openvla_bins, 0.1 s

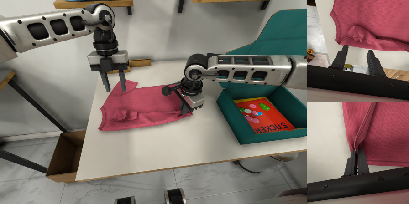R 122 36 533, 0 64 77, -43 -69 58, 4. L -133 -51 464, 3 82 58, 100 -5 1, 44. Base. Head -8 50. Camera 1245, 0 -64 -77

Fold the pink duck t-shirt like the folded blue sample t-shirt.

129 127 126 128 131 132 6 128 128 128 128 128 128 101 128 128 128 128 128
